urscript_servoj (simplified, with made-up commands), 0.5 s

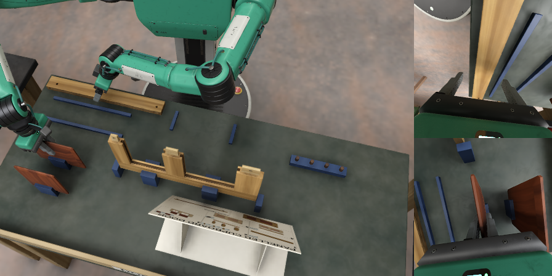R joints 115 59 -125 96 -66 67 -54, 605 -364 119, 4 25 -97, 99 -16 0, 15. L joints 93 -13 -104 101 82 -51 18, 318 -286 58, -7 -42 -91, 99 -16 0, 92. Torso joints 506. Base. Camera 1111 188 1244, -47 -6 -88, -11 99 -1
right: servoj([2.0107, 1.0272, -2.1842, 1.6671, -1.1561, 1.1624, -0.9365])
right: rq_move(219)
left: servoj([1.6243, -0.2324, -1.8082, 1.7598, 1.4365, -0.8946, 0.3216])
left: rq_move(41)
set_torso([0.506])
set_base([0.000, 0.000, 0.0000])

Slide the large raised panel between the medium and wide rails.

right: servoj([2.1075, 1.0285, -2.1355, 1.6762, -1.1150, 1.2846, -0.8990])
right: rq_move(255)
left: servoj([1.6253, -0.2318, -1.8074, 1.7611, 1.4366, -0.8950, 0.3223])
